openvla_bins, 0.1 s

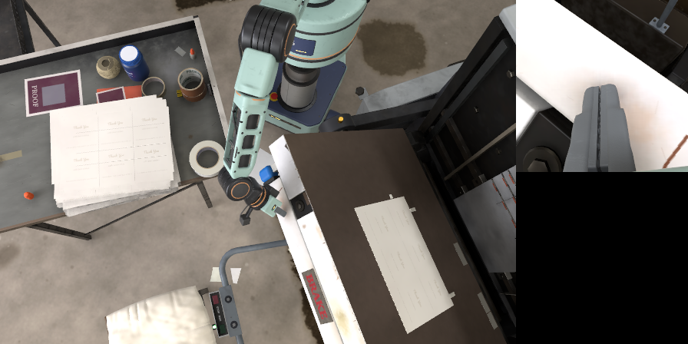R 83 128 1252, 62 44 65, -56 -33 76, 0. Camera 1381, 0 -28 -96

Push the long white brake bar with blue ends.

131 128 131 128 128 128 0
